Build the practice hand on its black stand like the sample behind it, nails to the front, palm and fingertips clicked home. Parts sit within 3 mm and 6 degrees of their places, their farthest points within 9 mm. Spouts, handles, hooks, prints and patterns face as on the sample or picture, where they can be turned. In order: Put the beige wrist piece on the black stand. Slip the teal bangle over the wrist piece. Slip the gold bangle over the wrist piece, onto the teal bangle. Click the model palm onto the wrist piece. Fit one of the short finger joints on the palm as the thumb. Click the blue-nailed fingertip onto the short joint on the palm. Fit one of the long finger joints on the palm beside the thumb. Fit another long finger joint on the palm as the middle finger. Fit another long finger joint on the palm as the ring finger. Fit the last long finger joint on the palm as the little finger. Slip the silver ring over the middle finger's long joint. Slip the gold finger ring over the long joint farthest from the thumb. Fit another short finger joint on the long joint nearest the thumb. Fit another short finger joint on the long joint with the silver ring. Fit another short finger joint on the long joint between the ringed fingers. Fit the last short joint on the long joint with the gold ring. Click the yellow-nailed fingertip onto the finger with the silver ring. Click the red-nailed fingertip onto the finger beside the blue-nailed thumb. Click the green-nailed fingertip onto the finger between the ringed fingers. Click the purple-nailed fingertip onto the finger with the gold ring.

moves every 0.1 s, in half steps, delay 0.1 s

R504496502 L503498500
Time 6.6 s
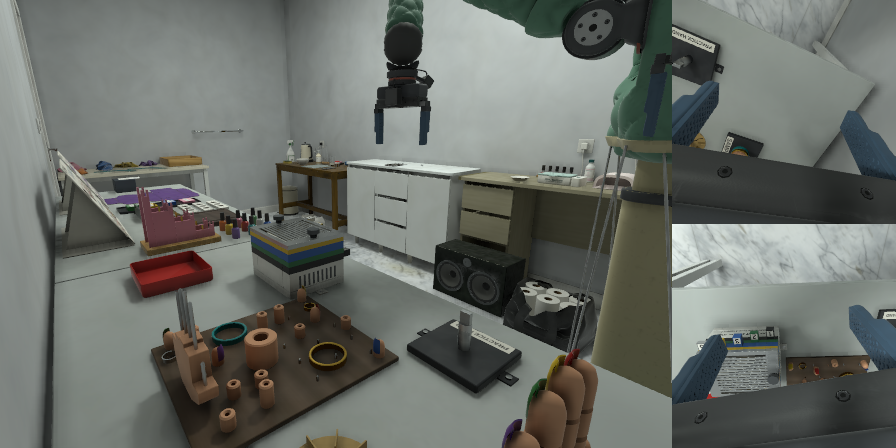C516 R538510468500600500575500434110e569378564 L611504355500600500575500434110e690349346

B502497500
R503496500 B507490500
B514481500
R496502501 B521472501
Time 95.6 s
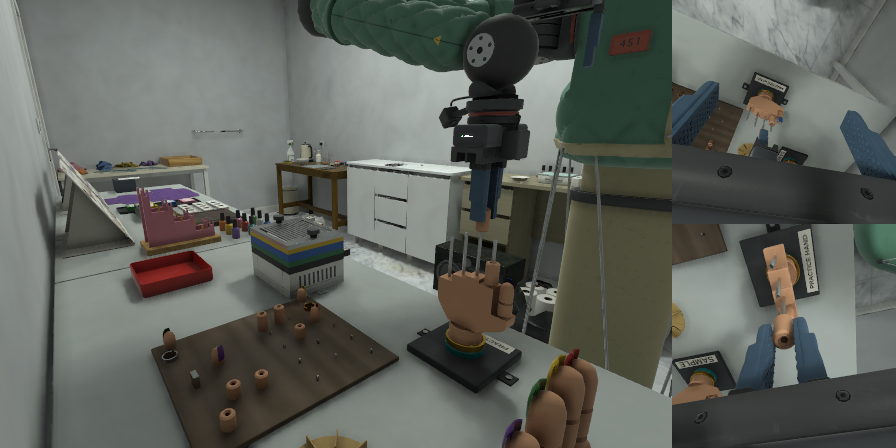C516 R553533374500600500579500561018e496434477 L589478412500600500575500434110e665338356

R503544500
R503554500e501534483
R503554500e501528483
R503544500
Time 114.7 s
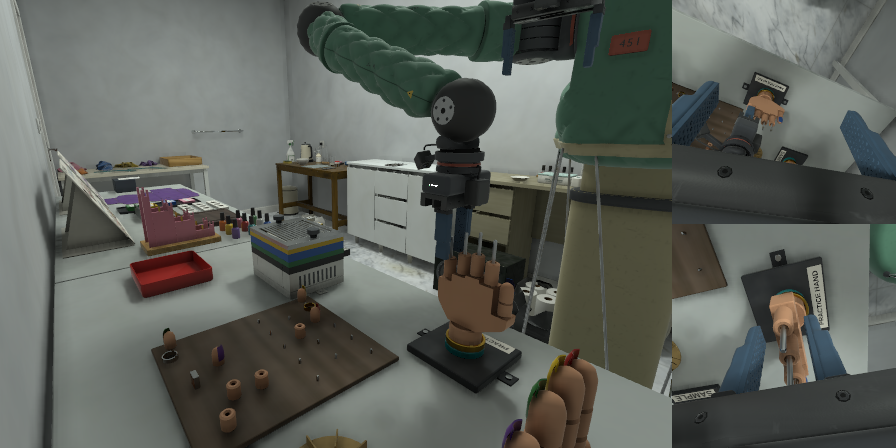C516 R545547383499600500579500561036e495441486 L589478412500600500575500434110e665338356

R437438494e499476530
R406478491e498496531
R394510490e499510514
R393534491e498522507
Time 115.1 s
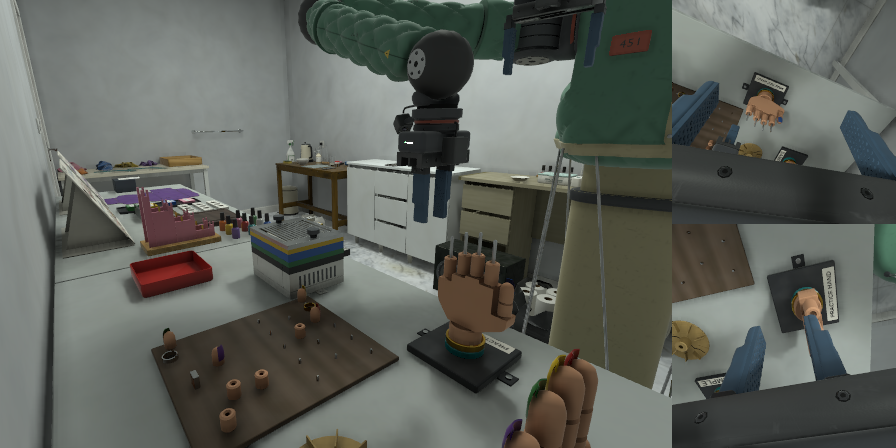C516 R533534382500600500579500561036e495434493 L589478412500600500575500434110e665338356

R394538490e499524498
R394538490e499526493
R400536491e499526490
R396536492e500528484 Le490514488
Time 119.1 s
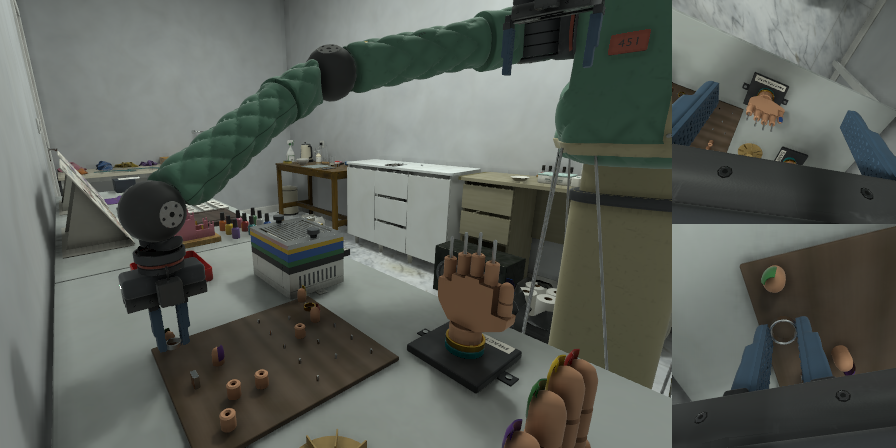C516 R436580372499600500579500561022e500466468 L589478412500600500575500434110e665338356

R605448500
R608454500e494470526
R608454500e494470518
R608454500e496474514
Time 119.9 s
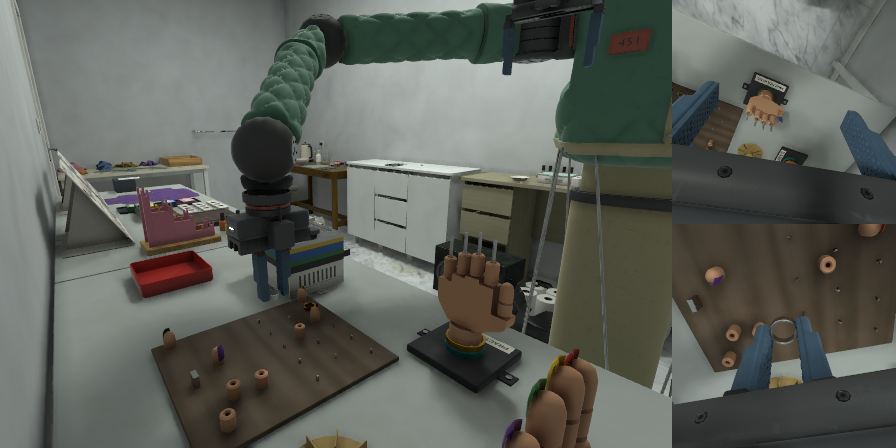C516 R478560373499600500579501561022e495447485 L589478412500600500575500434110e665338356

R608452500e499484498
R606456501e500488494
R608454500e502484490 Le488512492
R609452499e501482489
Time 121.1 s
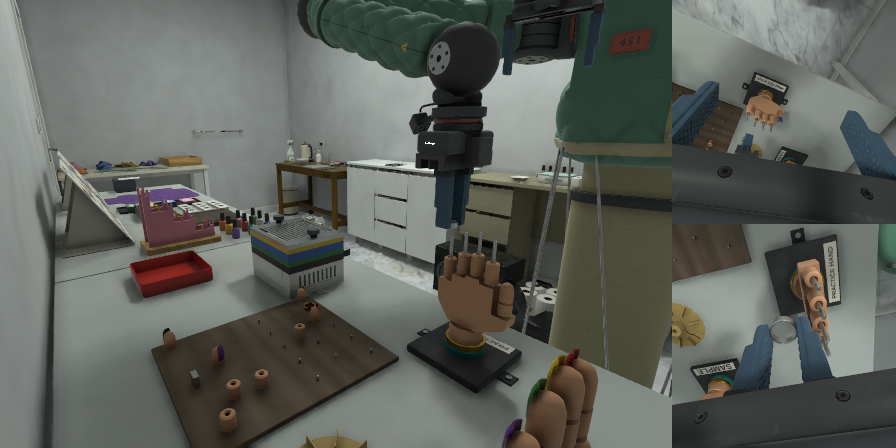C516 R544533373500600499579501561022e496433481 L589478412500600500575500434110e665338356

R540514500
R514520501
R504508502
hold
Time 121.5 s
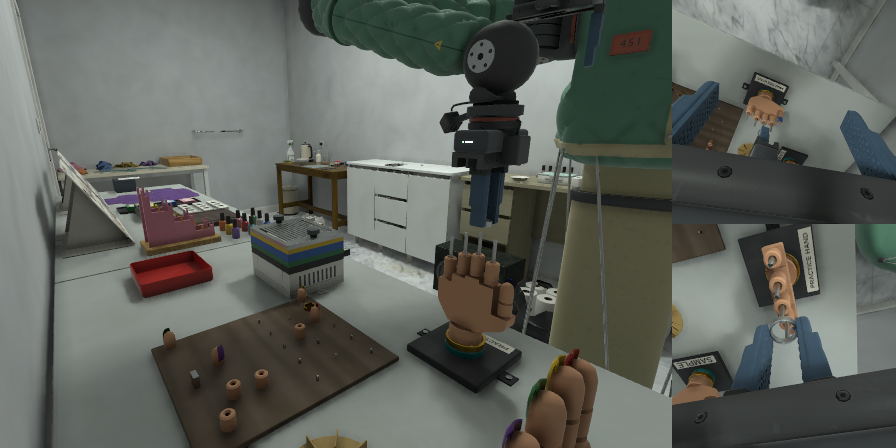C516 R553534373500600500579500561022e497433476 L589478412500600500575500434110e665338356

hold
R504510499
R504524499
R504540499
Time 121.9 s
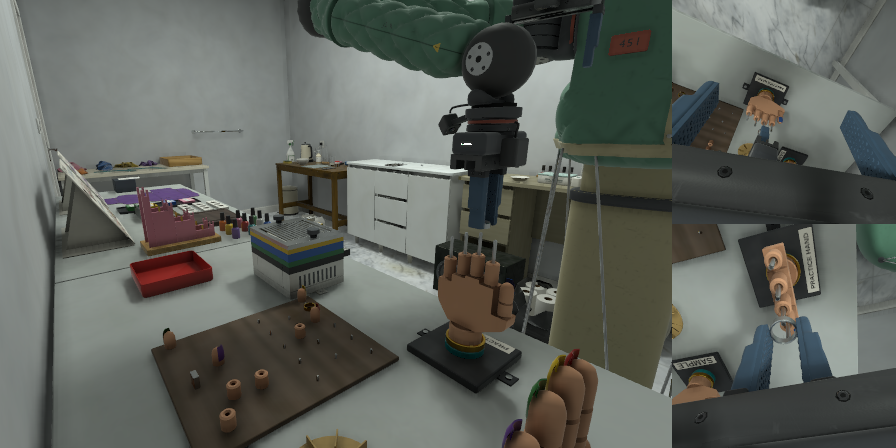C516 R553535373500600499579500561022e496434476 L589478412500600500575500434110e665338356

R502546499
R500542500e503522482
R501532502e503516485
R506530500501498502500e501522486
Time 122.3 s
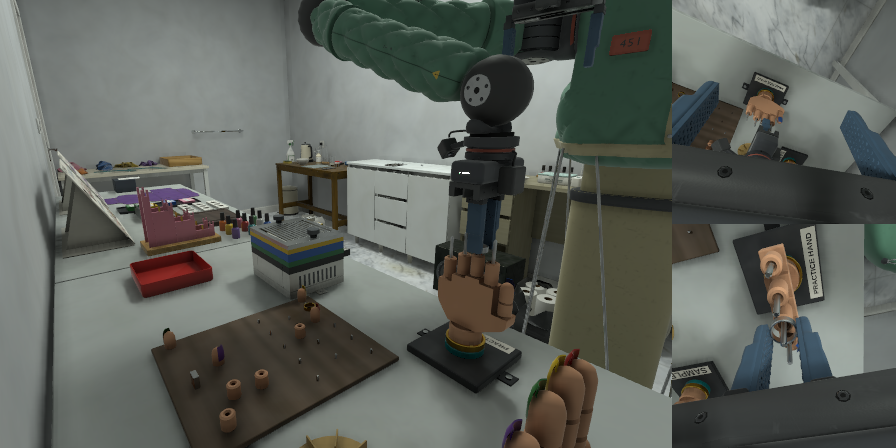C516 R553545373500600500579500561022e497439474 L589478412500600500575500434110e665338356

R506538500e501532486
R503530500e501522489
R501520502
R503508500
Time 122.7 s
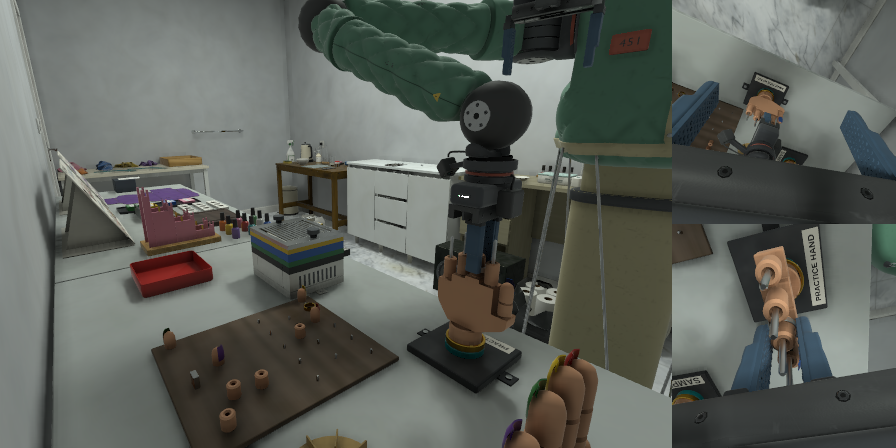C516 R553552373500600500579500562022e497442472 L589478412500600500575500434110e665338356

hold
hold
hold
R503496500500500500513
hold
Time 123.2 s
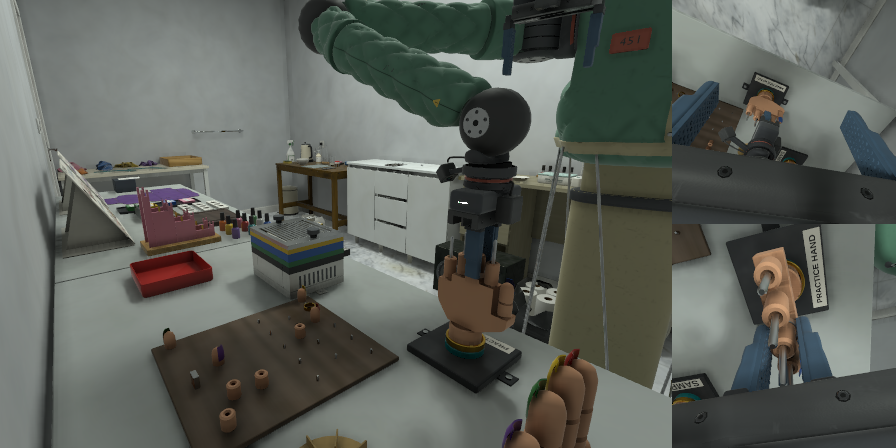C516 R553554373500600500579500562022e497443471 L589478412500600500575500434110e664338356

R503498500
hold
hold
hold
R503484500
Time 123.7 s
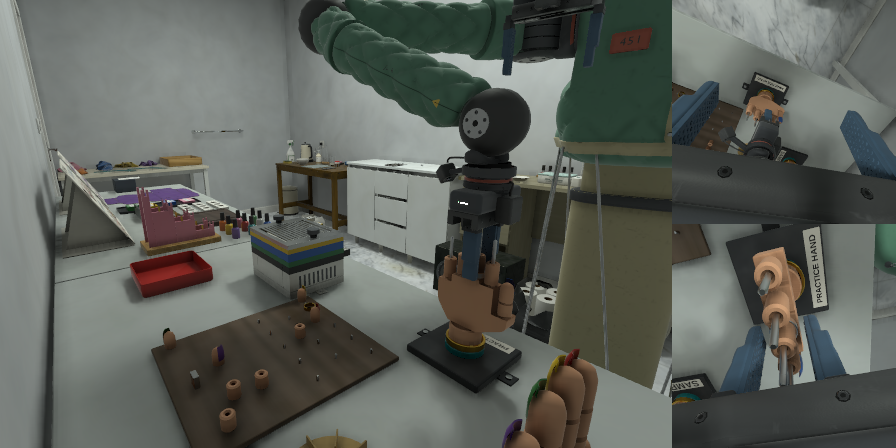C516 R553554373500600500579500562035e497443471 L589478412500600500575500434110e664338356

R503462500
R503432500
R501410502e497456518
R488406510500510500500e496454532
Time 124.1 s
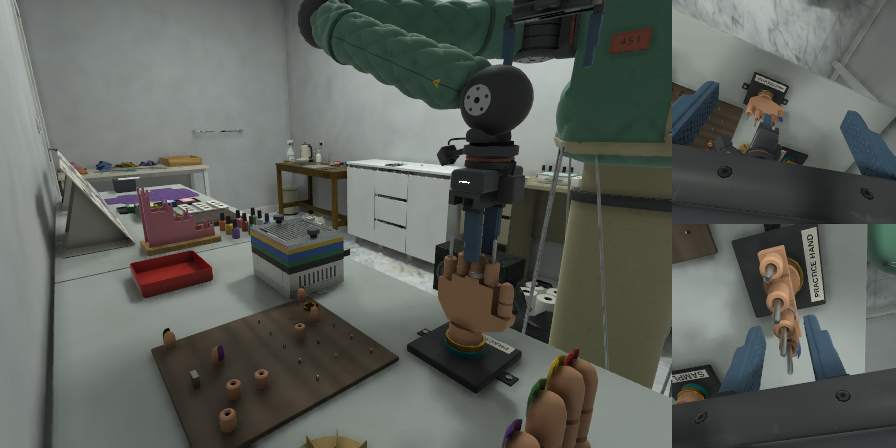C516 R553544373500600500579500562035e497440473 L589478412500600500575500434110e664338356

R464422523500528500500e493468556
R440460535499548498500e492494570
R430506541499562498500e492516567
R428534543499570498500e494528558
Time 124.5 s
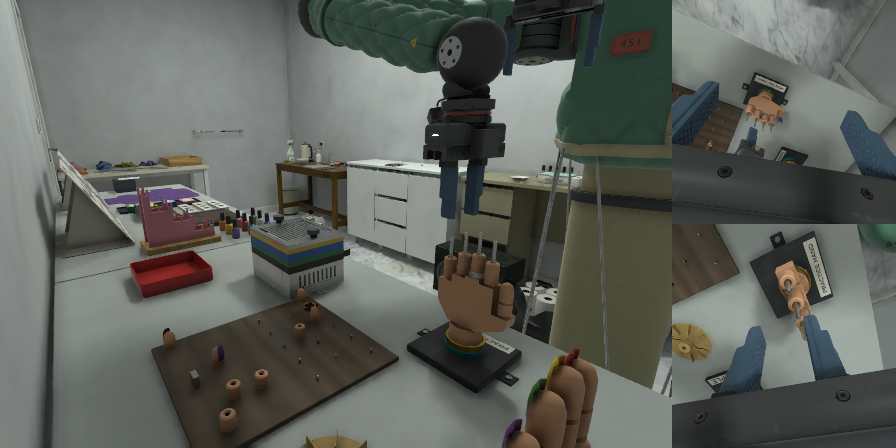C516 R544532379500600499591500540035e495432485 L589478412500600500575500434110e665339356

R434544540497574500500e496530551
R440540535498576501500
R443538532498574501500
R446538533498576501500
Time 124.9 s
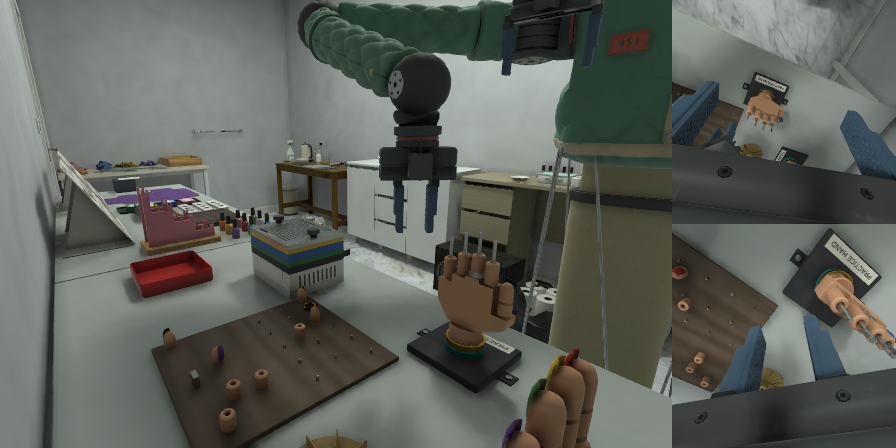C516 R529541386500600498599500488035e494437498 L589478412500600500575500434110e665338356

R446536533497576503500e500528537
R446534533497574503500e500522534
R443536532497576503500e501522528
R445536534498576501500e502526524
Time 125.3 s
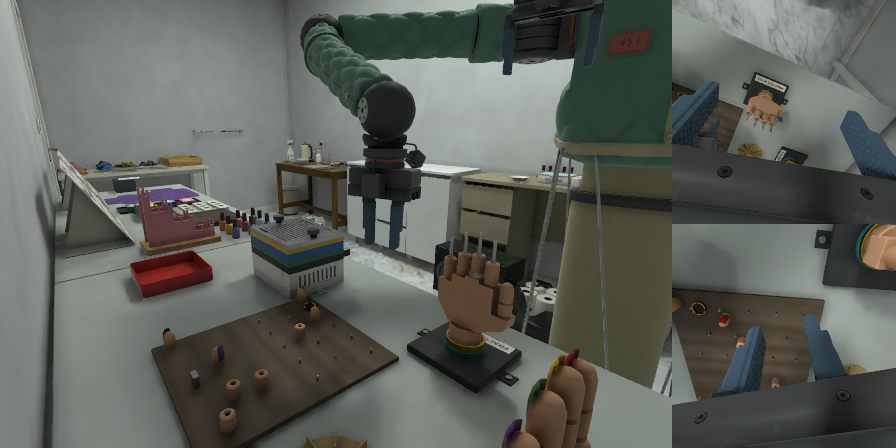C516 R517549393497600496578500437035e494442507 L589478412500600500575500434110e665338356

R446536533498576501500e501522520
R443534532498574504500 Le488512492
R445536534498574504500
R440538538500576503500
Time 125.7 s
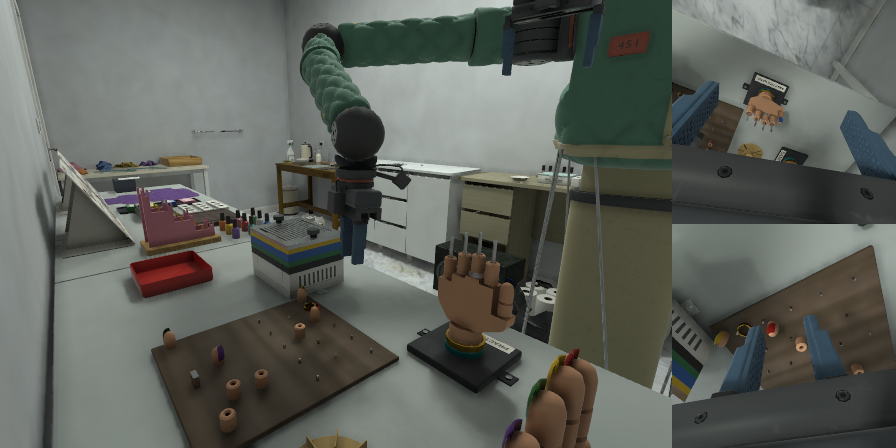C516 R505558400494600498534500406035e495446513 L589478412500600500575500434110e666339356

R436546542500576503500
R434546540500572503500
R436554542501568504500
R451554532500552503500e501528492
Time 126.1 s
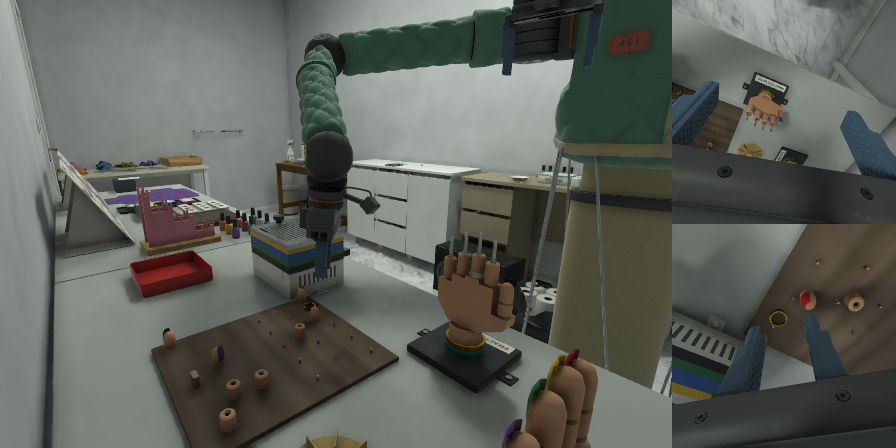C516 R491568409493600501480500402035e496451519 L589478412500600500575500434110e665338356

R473548518500530503500e499522480
R494530505
R501514502
R503498500500500500500
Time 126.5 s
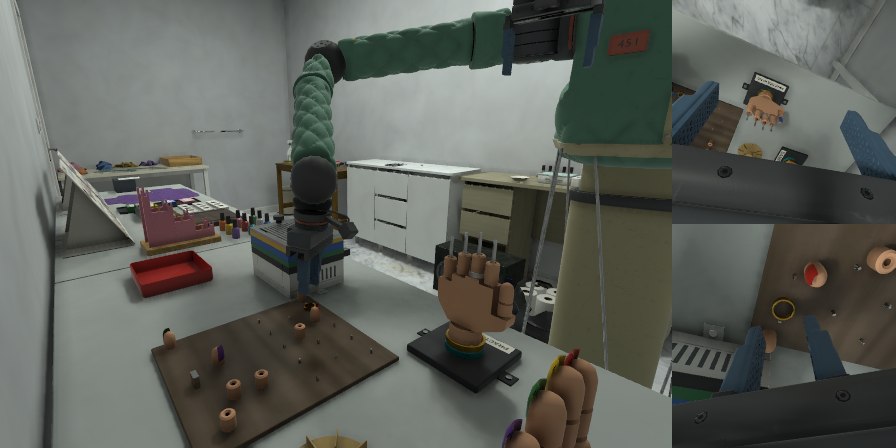C516 R485578412492600503462500407035e496455518 L589478412500600500575500434110e666338356

hold
R503496500
R503506500
R503518500
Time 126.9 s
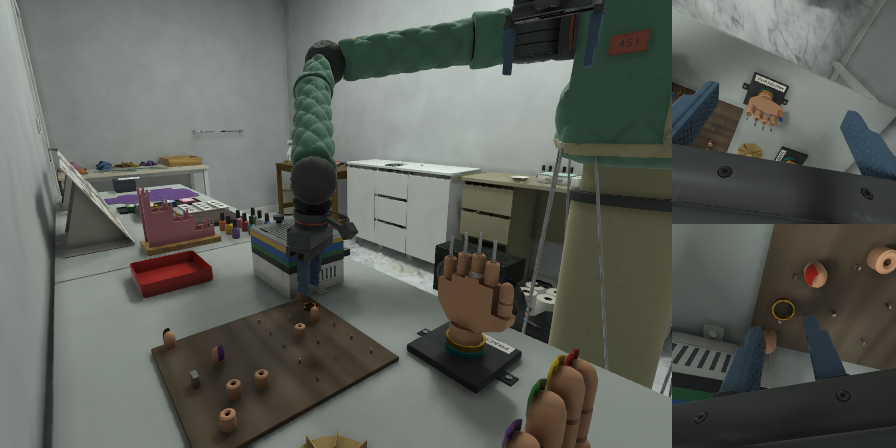C516 R485578412492600503462500408035e496455518 L589478412500600500575500434110e665338356

R503528500
R504534499
R504532499
R503526500
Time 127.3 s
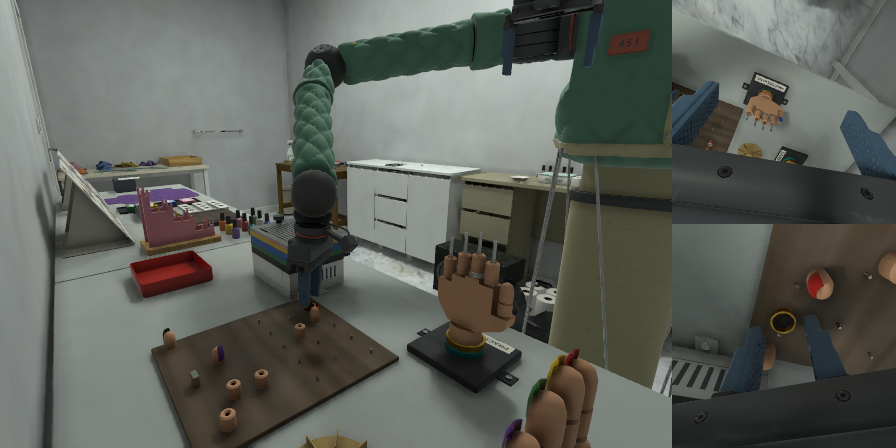C516 R485585412492600503462500407035e496458516 L589478412500600500575500434110e665338356

R501514502
hold
hold
hold
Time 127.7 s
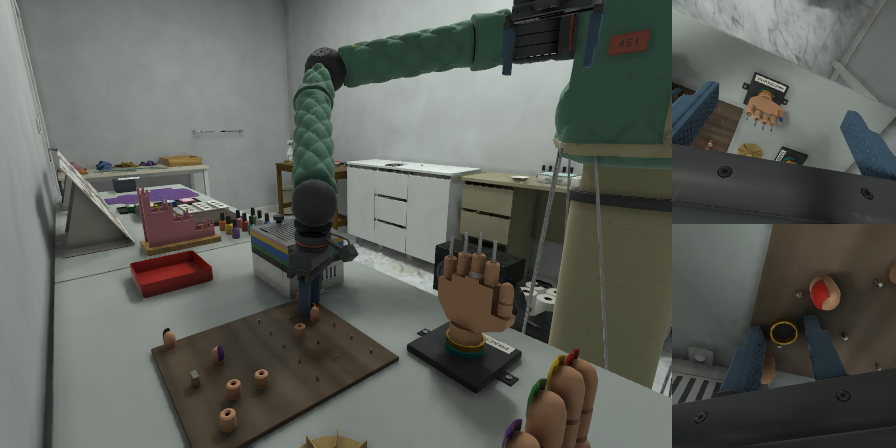C516 R485588412492600503462500408035e496461514 L589478412500600500575500434110e665338356

R503496500500500500464
hold
hold
hold
hold
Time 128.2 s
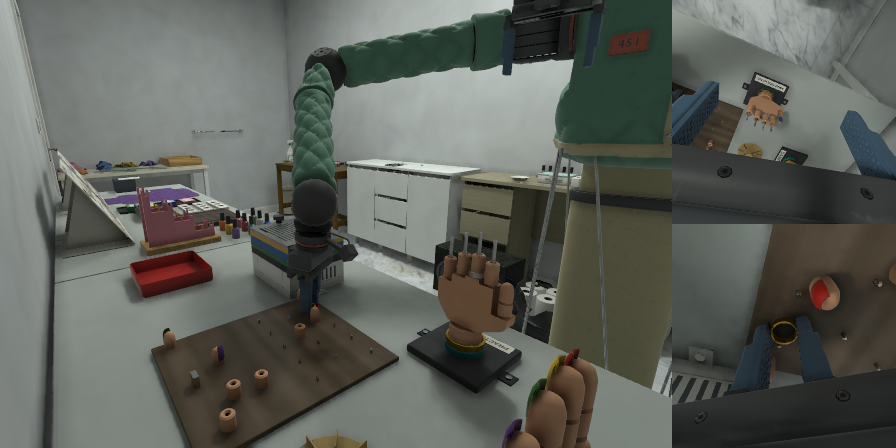C516 R485588412492600503462500408023e496461514 L589478412500600500575500434110e665338356

hold
R506484500500498500500e498494488
R509460498500492500500
R522436489500476503500
R543424479501450502500
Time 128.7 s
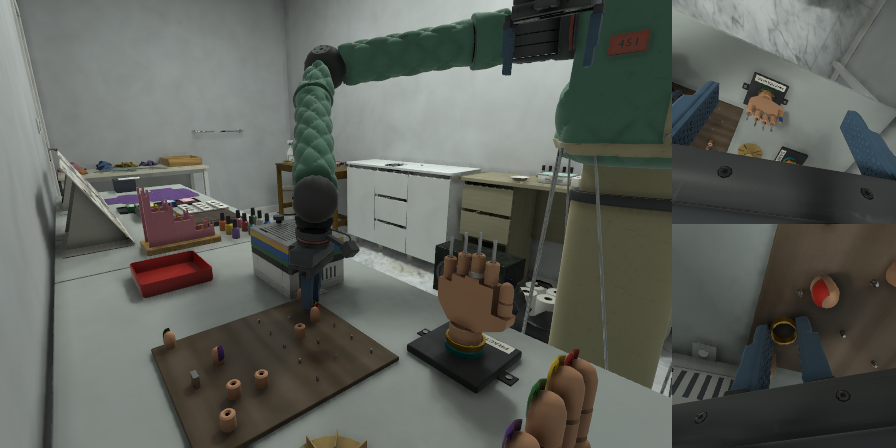C516 R486584412492600503464500407022e496458515 L589478412500600500575500434110e665338356

R558426472500432500500e497470490
R565436468500424500500e496472480
R565446468500420500500e496476480
R563452470500420500500e497486481
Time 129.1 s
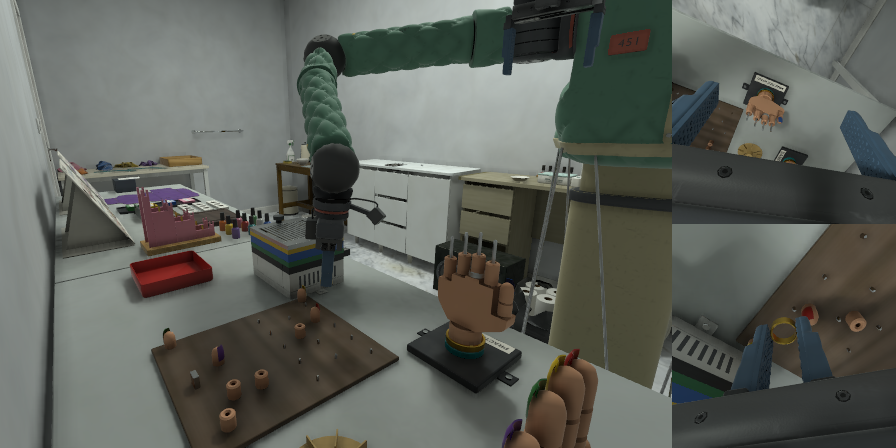C516 R496570406491600499507499400022e495451516 L589478412500600500575500434110e665338356

R559454471502422499500e497486481
R558452472500422500500e496480477 Le482504497
R557454475500420500500e496478474 Le488514492
R559458476500422500500e496482474
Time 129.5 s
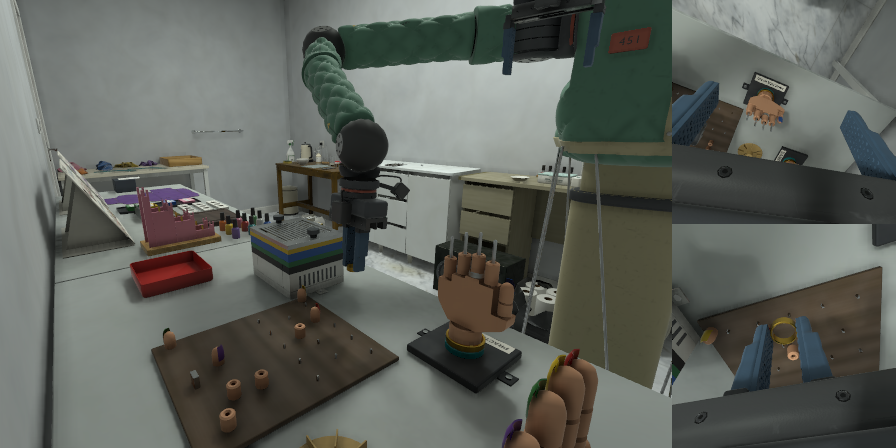C516 R508561400493600494561500421022e495447514 L589478412500600500575500434110e665337356

R559454474500422500500e498480473
R559452471500420500500
R559454474502422499500
R562452474502420499500e499480462
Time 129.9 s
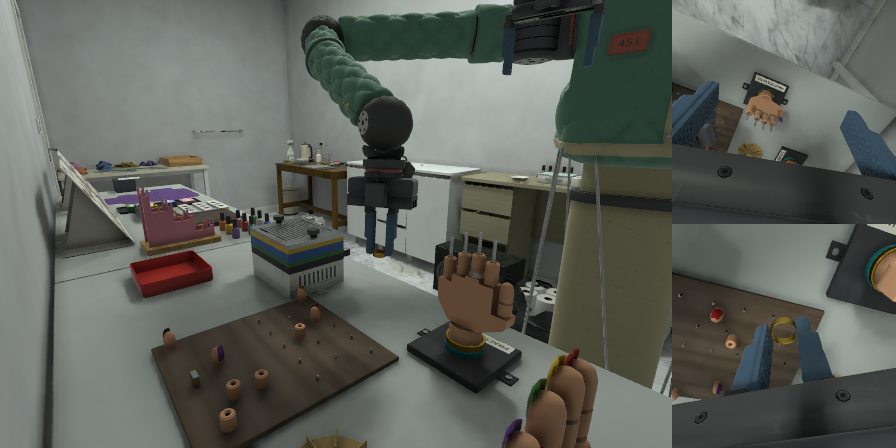C516 R520552395497600491594500466022e494442510 L589478412500600500575500434110e665338356

R563452472500420500500e499476459
R566448470500420500500e499476453
R569448470500424500500e499478453
R578446468500428500500e502478443
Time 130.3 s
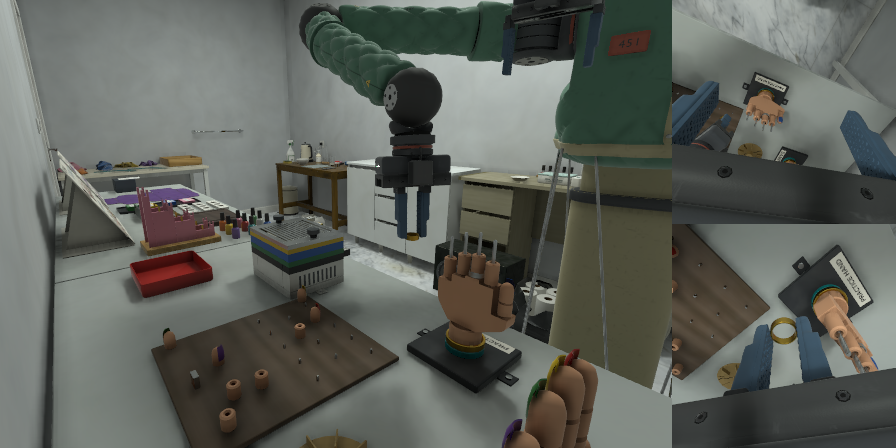C516 R533542389502600491597500524022e494436503 L589478412500600500575500434110e665338356

R568466471500442500500e501486446
R543504482500468500500
R519522494500488500500
hold
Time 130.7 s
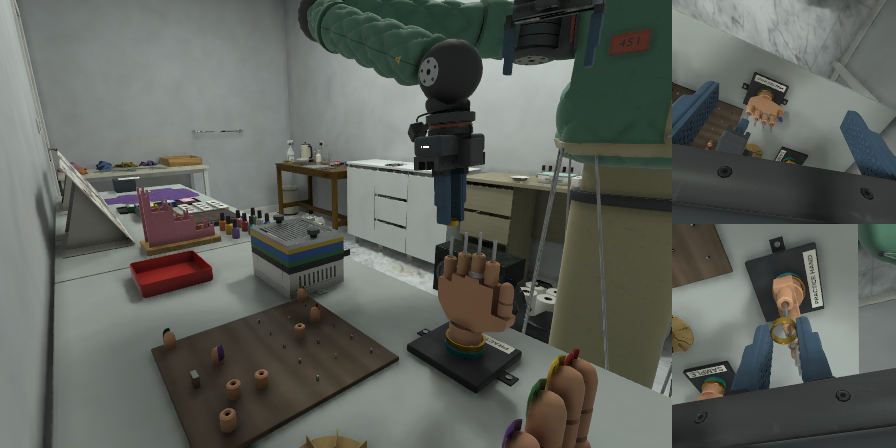C516 R545537383505600493580500560022e495433493 L589478412500600500575500434110e665338356

R501502502
hold
R506496500500500500500
R506504498
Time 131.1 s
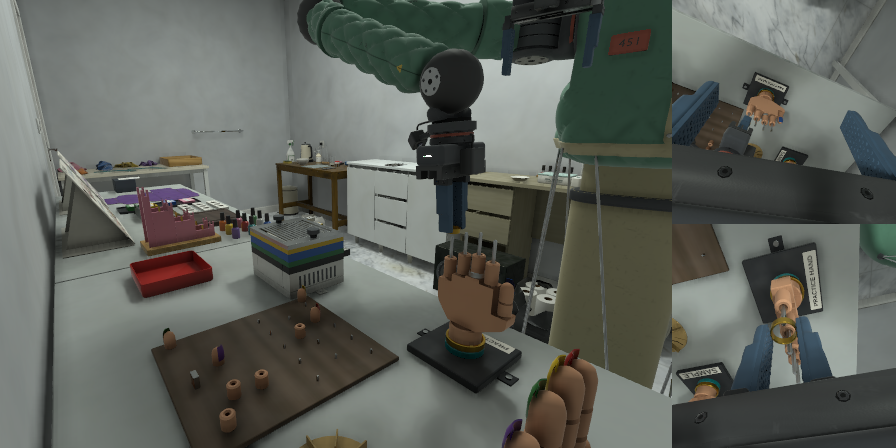C516 R545539383506600493579500561022e495434492 L589478412500600500575500434110e665338356

R506518498
R504532499
R503544500
R501546502e500524482
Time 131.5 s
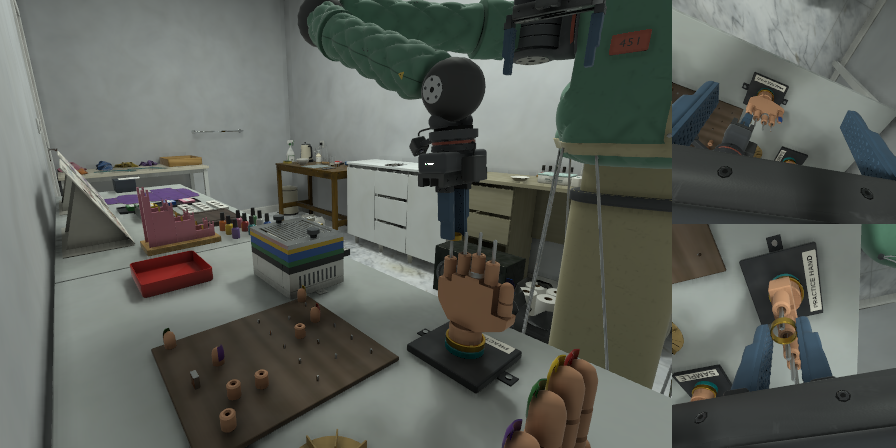C516 R546543383506600493579500561022e495436491 L589478412500600500575500434110e665338356

R501534502
R503528500
R504536502
R503536500
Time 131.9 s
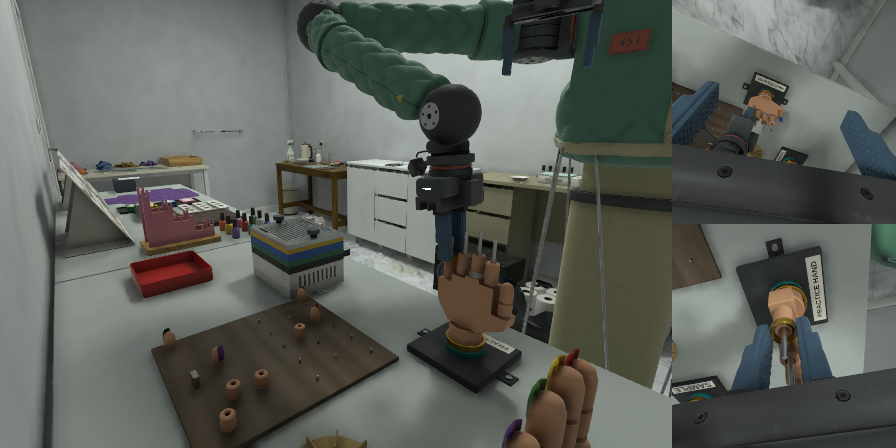C516 R546551383506600493579499561022e495440488 L589478412500600500575500434110e665338356

R503526500
R503514500
hold
R503498500
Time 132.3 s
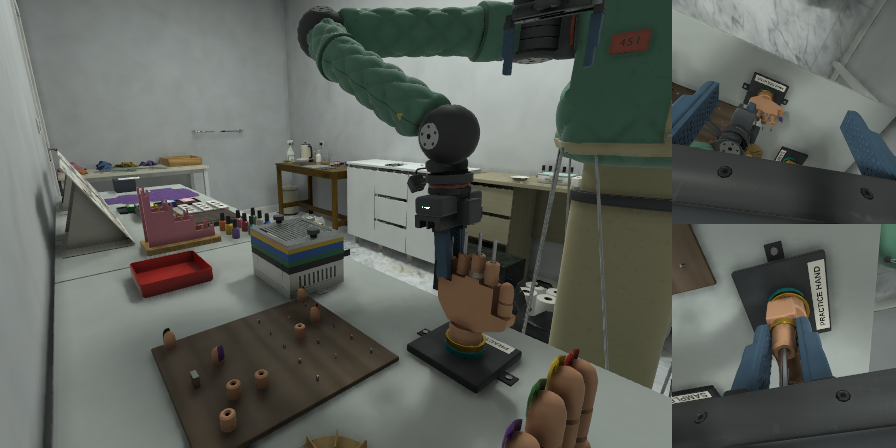C516 R546558383506600493579500561022e495444487 L589478412500600500575500434110e665338356

hold
hold
R503498500498500501513
hold
hold
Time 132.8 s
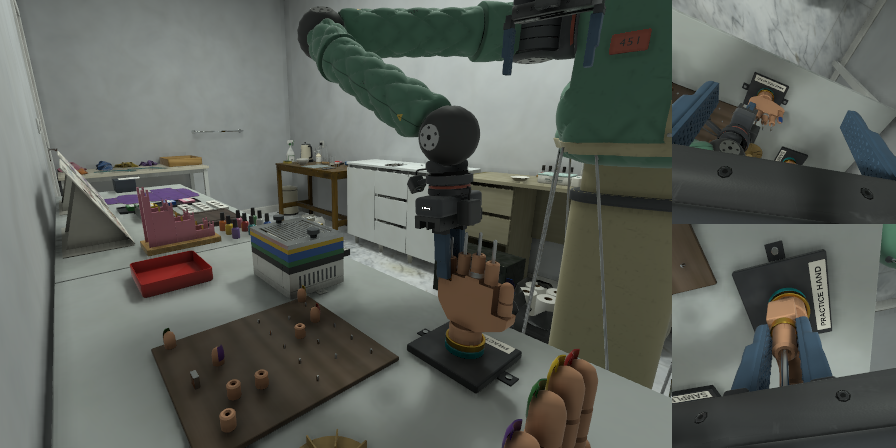C516 R546558383505600493579500561026e495444487 L589478412500600500575500434110e665338356

hold
R504484499
R506462500e500482500 Le489514491
R503432500e501468507
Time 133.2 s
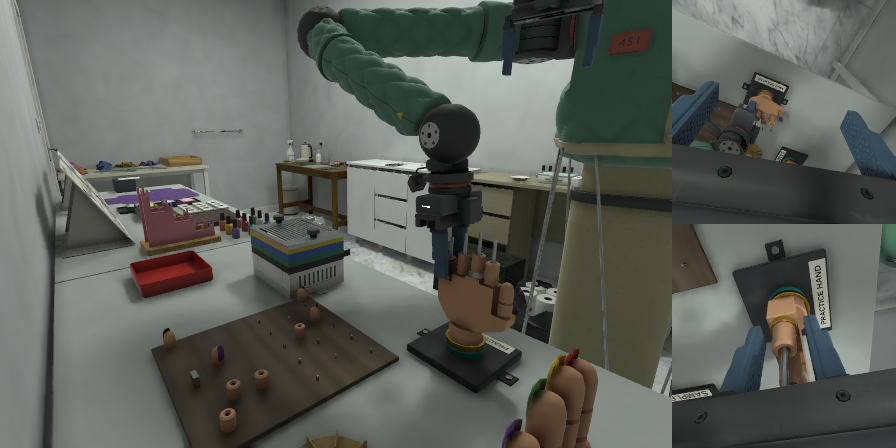C516 R546556383506600492579500561035e495444487 L589478412500600500575500434110e665338356

R501408502e502460514
R490400495e501456517
R468408480501500502500
R445444466503500500500
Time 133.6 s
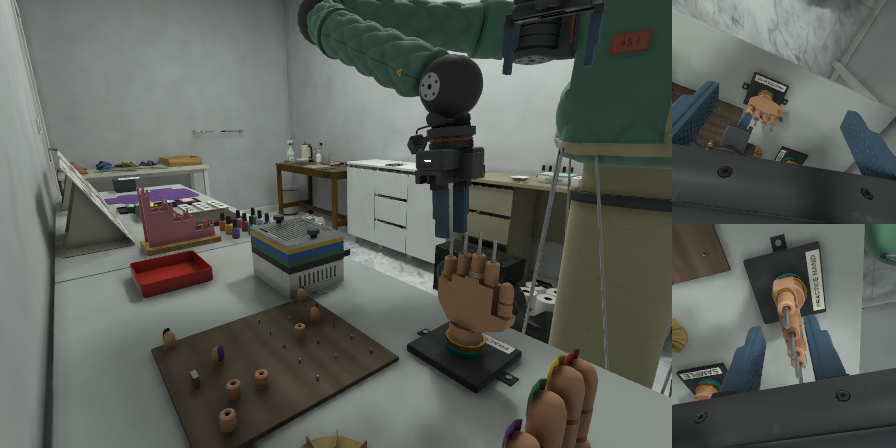C516 R544538382505600492579501561035e495435492 L589478412500600500575500434110e665338356

R426494456503500500500
R415528449501500502500e502520462
R412544449503500503500e502522453
R413546450503500503500
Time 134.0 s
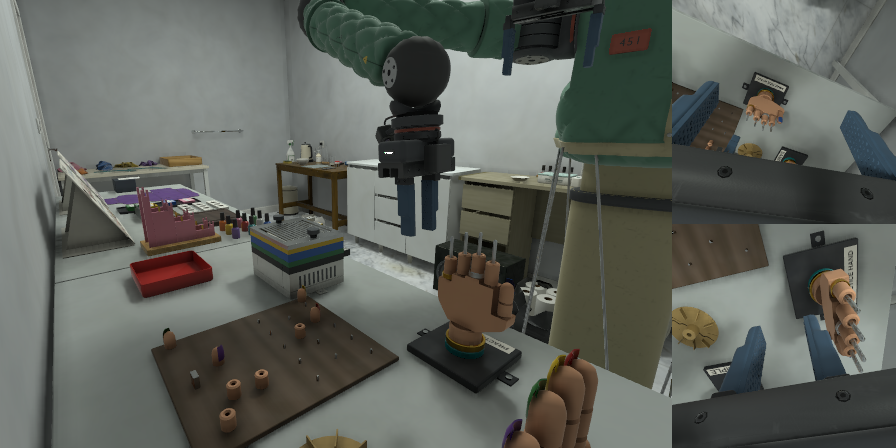C516 R528538372505600494579500561035e495433489 L589478412500600500575500434110e665338356

R414544452503500503500
R416542454501500504500e506536442
R414544452501500504500e508538438
R414544452501500504500e509542437
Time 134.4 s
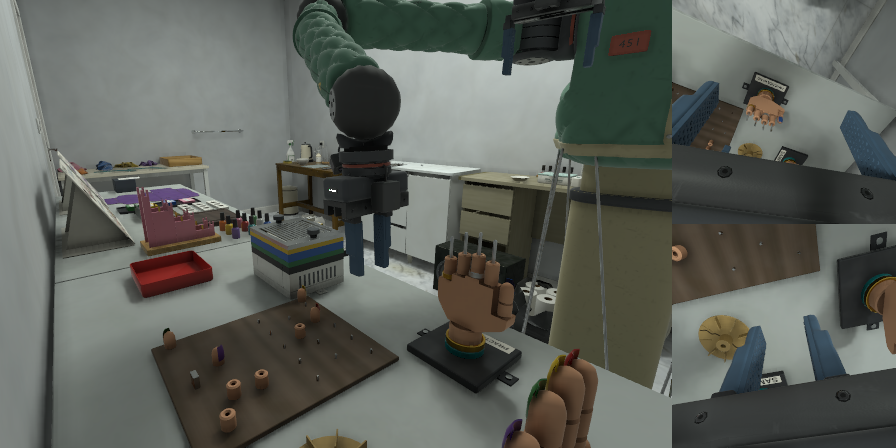C516 R509548362503600496579500562035e496438480 L589478412500600500575500434110e665338356

R414546452e513544431
R413548450503500503500
R413546450
R414546452501500504500
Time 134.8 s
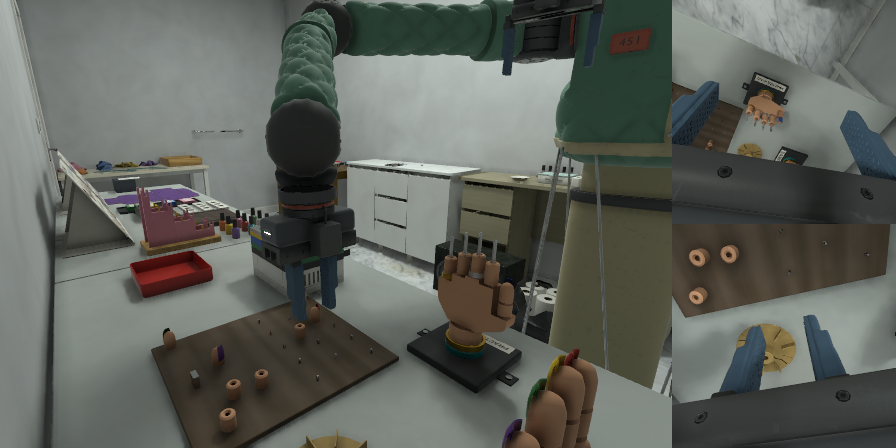C516 R490559351502600498579499562035e498445468 L589478412500600500575500434110e665338356

R416544454501500504500e528560416
R419546454501500504500e534566408
R424550457501500504500e541572410
R444550469
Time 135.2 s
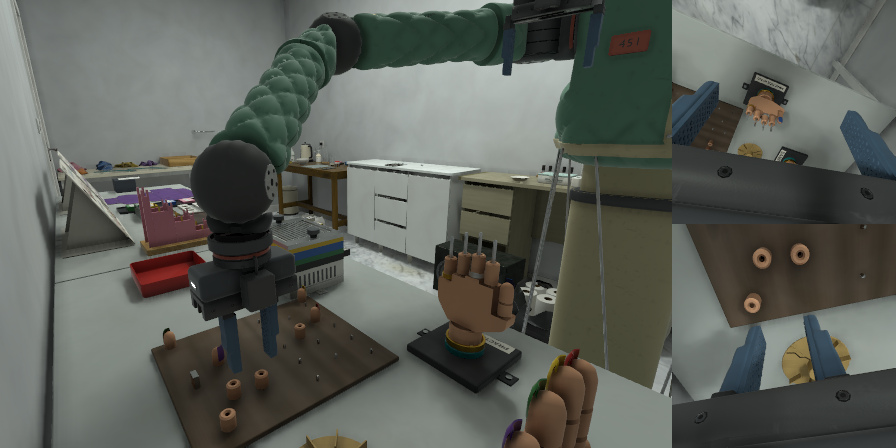C516 R472569342501600500579499562035e502456454 L589478412500600500575500434110e665338356

R473546484
R492534497
hold
hold
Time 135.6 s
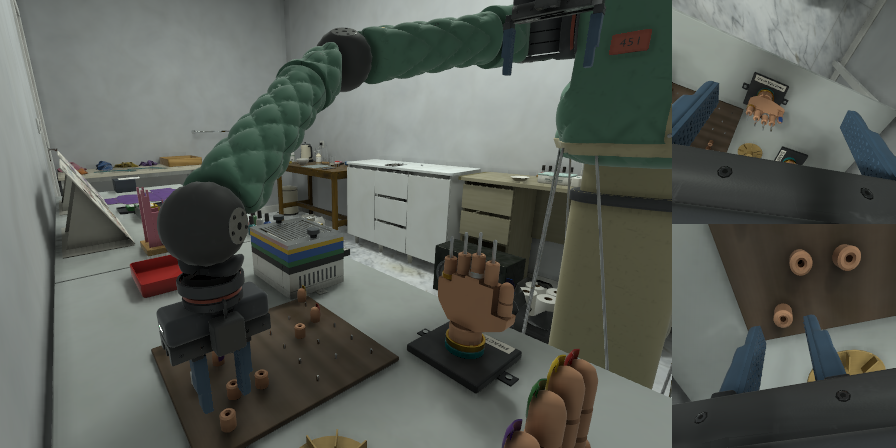C516 R466578338500600500579500562035e507465446 L589478412500600500575500434110e665338357

R503494500
hold
R504506499
R503524500501502502500
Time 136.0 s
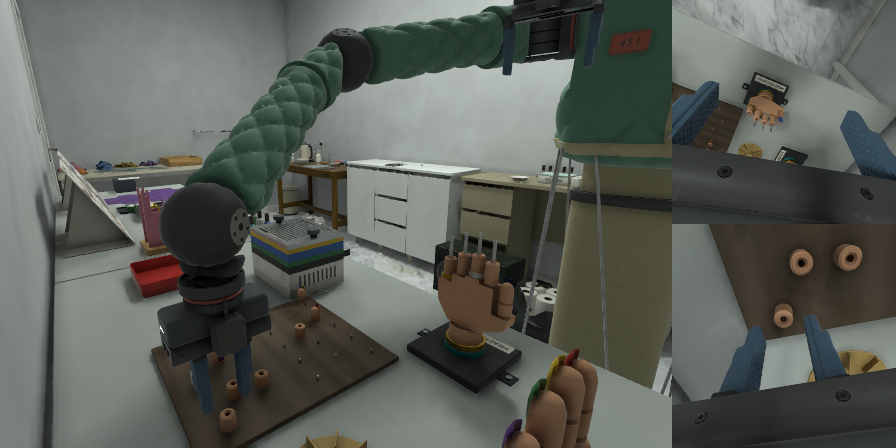C516 R466578338500600500579500562035e507465445 L589478412500600500575500434110e665338356

R503534500
R504532502
R501520502e522532468
R504506502
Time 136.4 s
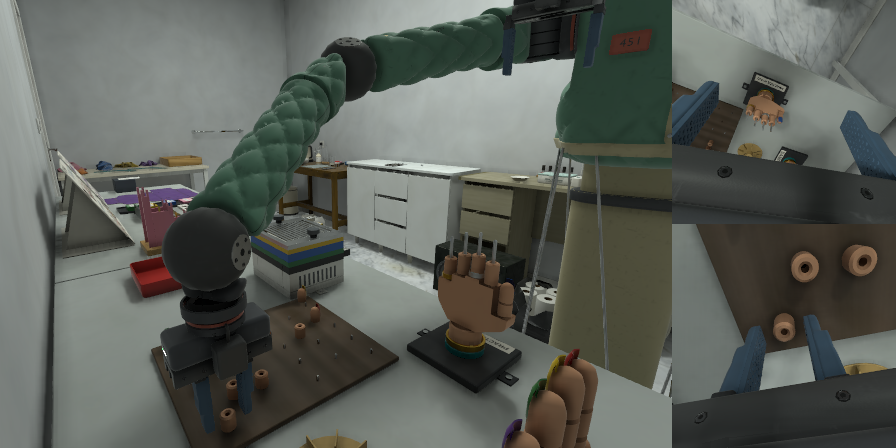C516 R466585338500600500579500561035e509470443 L589478412500600500575500434110e665338356

hold
hold
hold
R503496500500500500464
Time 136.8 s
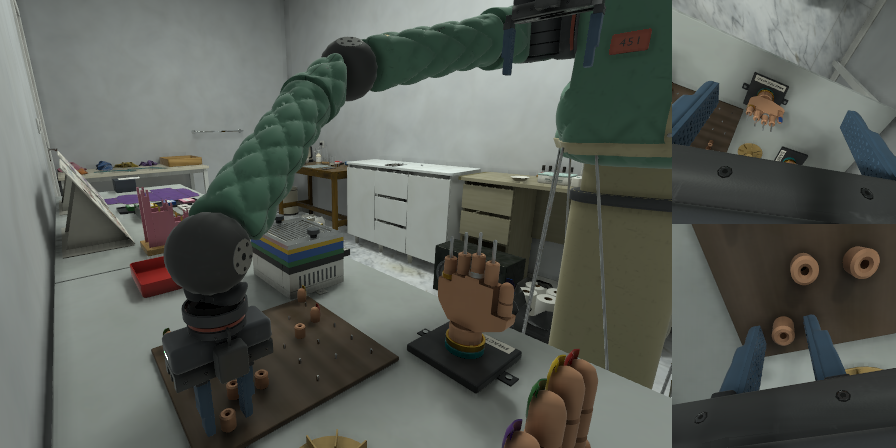C516 R466586338499600500579500561035e509470443 L589478412500600500575500434110e665338357

hold
hold
hold
R506484500
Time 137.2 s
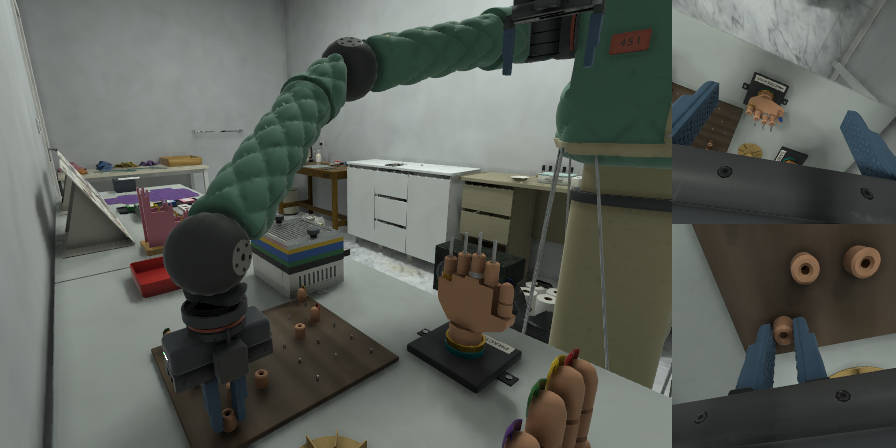C516 R466586338500600500579500561017e509470443 L589478412500600500575500434110e665338356

R510460502
R526438509
R552428518e481458524
R576430527e479450531
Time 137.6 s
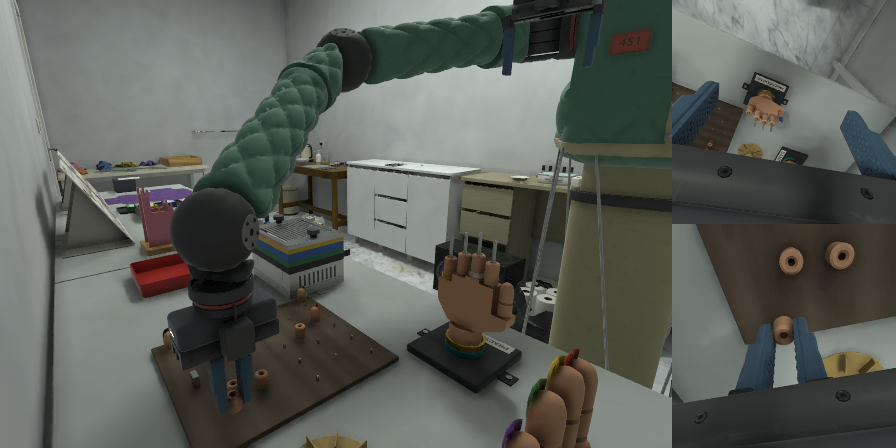C516 R469578339499600500579501561017e507465446 L589478412500600500575500434110e665338357

R591434530e482452534
R595444532e486464533
R598448532e489466528
R598448532e491470523
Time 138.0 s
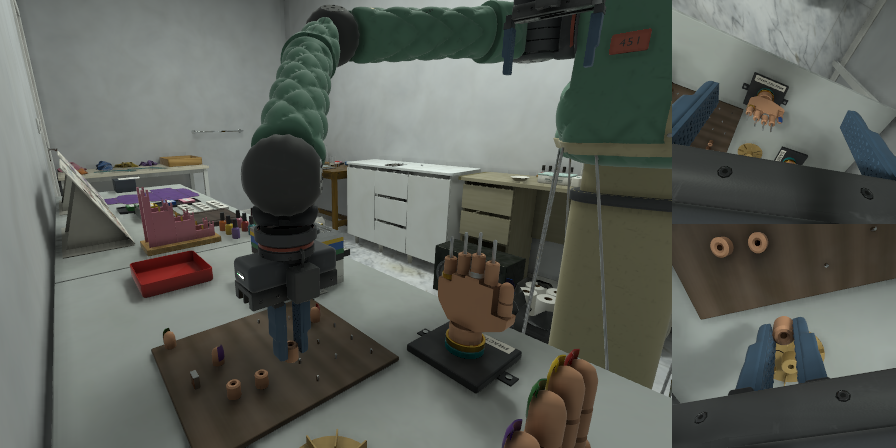C516 R488565346499600500579501561017e501452457 L589478412500600500575500434110e665338356

R599448534e493472522 Le493518485
R599448534e493474519
R601444532e496470517 Le487508490
R599446534e498472513
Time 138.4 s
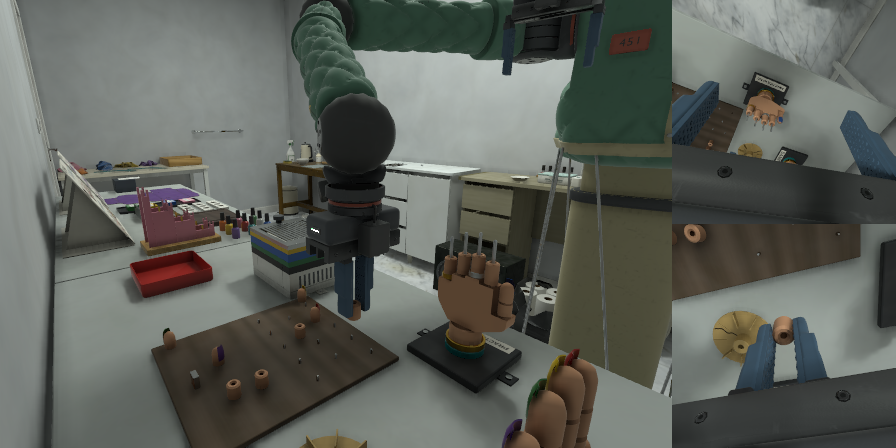C516 R508555352499600500579501561017e499443465 L589478412500600500575500434110e665338356

R599448534502498499500e499474508
R599446534e499476508
R598446532e501478502
R601446532e501478502
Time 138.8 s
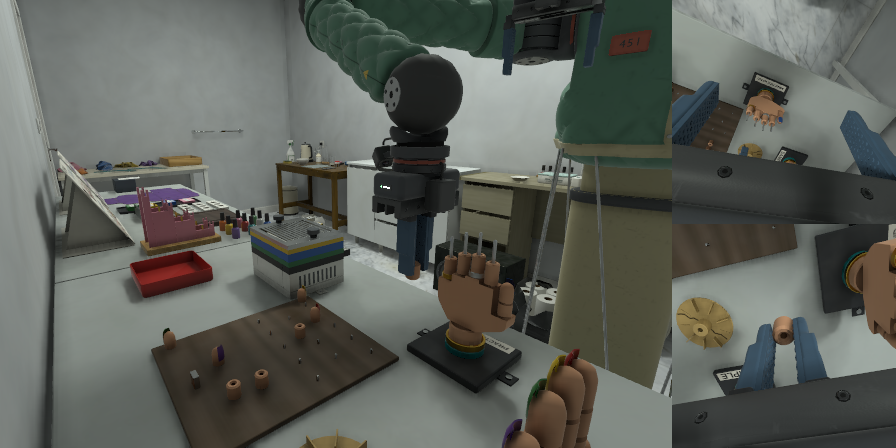C516 R528544359499600500579501561017e498435469 L589478412500600500575500434110e665338356

R599448534e501478502
R597448533e503480495
R595450532e503480492
R578470523e504490486
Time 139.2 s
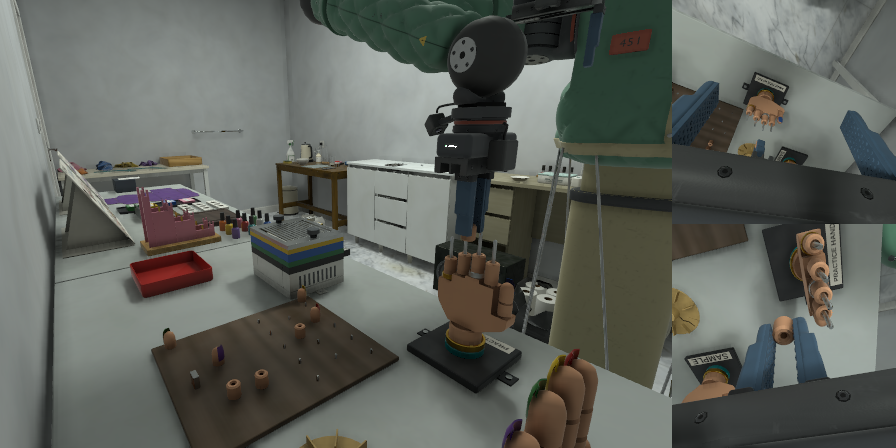C516 R548534366499600500579501561017e498428471 L589478412500600500575500434110e665338356

R550502515e503508485
R524518506e501518486
Re499514493
hold
